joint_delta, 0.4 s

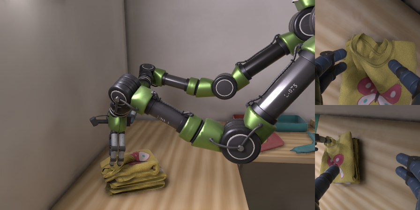R joints -3 46 59 73 -102 75, 727 -10 171, 18 58 -80, 48 -76 -44, 89, tips 0 -54 146, 12 52 147, -12 53 147. L joints 5 30 90 29 -90 125, 687 235 108, 12 10 -99, 59 -81 -1, 65, tips 0 42 146, 12 -40 147, -12 -40 147. Torso joints 540. Base. Camera 283 991 467, 31 -92 -23, -95 -31 -3

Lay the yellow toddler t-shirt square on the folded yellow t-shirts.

Rt500500500i500500500m500500500 L510419708500493466525t500512500i500488500m500488500 B500500500
